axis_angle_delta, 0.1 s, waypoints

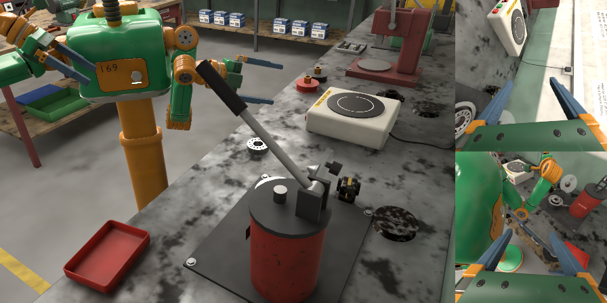R 221 -71 328, 6 74 -66, 100 -7 2, 80. L 288 375 275, -2 96 -28, -15 27 95, 80. Camera 1079 91 637, -81 16 -56, 22 98 -3

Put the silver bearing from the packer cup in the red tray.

right position: 0.0 0.0 0.0; rotation: -0.42 -0.90 0.10 0.1
left position: 1.3 0.2 -0.5; rotation: 0.19 0.63 -0.75 5.1
